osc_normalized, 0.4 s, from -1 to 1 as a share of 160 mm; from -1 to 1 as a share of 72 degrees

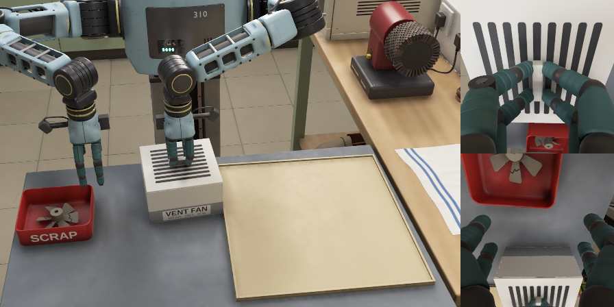R 443 -245 130, 0 0 -100, -100 -8 0, 100, tips 18 -58 131, 19 58 132, -19 58 131, -19 -58 131. L 426 -47 113, -2 -2 -100, 100 7 -2, 5, tips 18 11 130, 19 -10 130, -19 -10 131, -19 11 131. Base. Camera 1542 -82 977, -79 11 -61, 13 99 0

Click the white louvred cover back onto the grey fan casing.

[-0.004, 0.004, 0.003, 0.000, 0.000, 0.000, -0.80, 0.000, 0.000, 0.000, 0.000, 0.000, 0.000, 0.000, 0.000, 0.000, 0.000, 0.000, 0.000, 0.024, -0.070, -0.016, 0.000, 0.001, 0.071, 1.00, 0.000, -0.054, -0.068, 0.000, 0.056, -0.132, -0.006, 0.052, -0.133, -0.006, -0.059, -0.133, 0.000, 0.000, 0.000]
